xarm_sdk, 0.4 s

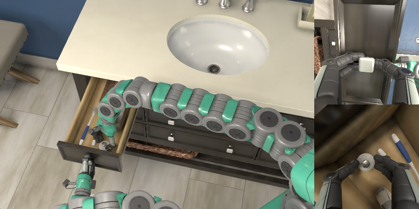R 735 200 36, -1 27 -96, 99 15 3, 33, tips 0 -26 145, 12 24 147, -12 25 146. L 700 280 51, 80 -59 -7, 6 -4 100, 9, tips 0 16 128, 12 -12 132, -12 -9 129. Camera -120 448 1595, 48 -28 -83, -54 -84 -2
right.set_servo_cartesian([735.0, 200.2, 35.9, 178.1, -15.6, 99.3])
right.set_gripper_position(224)
right.move_thumb(0.0, -25.6, 145.4)
right.move_index(11.5, 24.2, 146.5)
right.move_middle(-11.5, 25.2, 146.3)
left.set_servo_cartesian([699.9, 280.4, 51.1, 94.1, 0.0, 53.4])
left.set_gripper_position(62)
left.move_thumb(0.0, 15.9, 128.1)
left.move_index(11.5, -12.3, 132.4)
left.move_middle(-11.5, -8.6, 128.9)

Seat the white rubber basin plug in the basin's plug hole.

right.set_servo_cartesian([732.3, 198.5, 34.9, 178.3, -15.6, 99.2])
right.set_gripper_position(133)
right.move_thumb(0.0, -17.7, 145.4)
right.move_index(11.5, 16.6, 146.5)
right.move_middle(-11.5, 19.0, 146.3)
left.set_servo_cartesian([699.3, 279.3, 50.0, 94.8, -0.2, 53.9])
left.set_gripper_position(0)
left.move_thumb(0.0, 1.0, 119.9)
left.move_index(11.5, 1.9, 123.4)
left.move_middle(-11.5, 2.2, 123.8)
